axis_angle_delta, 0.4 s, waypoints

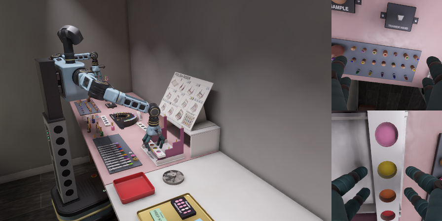R 291 -642 819, -2 2 -100, -99 15 3, 55, tips 19 -35 131, 19 35 131, -19 36 131, -19 -35 131. L 356 420 1017, 0 0 -100, 0 -100 0, 112, tips 19 66 131, 19 -66 131, -19 -66 131, -19 66 131. Base. Camera -332 -1659 1458, 54 77 -33, 82 -58 -1

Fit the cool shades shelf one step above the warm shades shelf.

right position: 0.5 3.7 5.6; gripper: 5.6; thumb: 0.0 0.0 0.0; index: 0.0 0.0 0.0; middle: 0.0 0.0 0.0; ring: 0.0 0.0 0.0
left position: 0.0 0.0 0.0; rotation: -0.78 -0.61 0.15 0.1
base: 0.0 0.0 0.0
